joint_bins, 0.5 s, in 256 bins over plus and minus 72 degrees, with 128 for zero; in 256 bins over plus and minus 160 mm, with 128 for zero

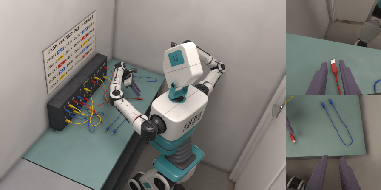R joints 88 81 -50 124 99 -101 32, 396 -346 214, 40 8 -91, 20 -98 0, 28. L joints 88 -5 -85 46 119 -89 -86, 454 -127 62, -42 -39 -82, -68 73 0, 28. Torso joints 305. Camera -560 1135 1472, 46 -59 -66, -72 -68 12

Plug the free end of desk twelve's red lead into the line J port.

128 128 128 128 128 128 128 56 120 132 126 136 123 138 134 56 128
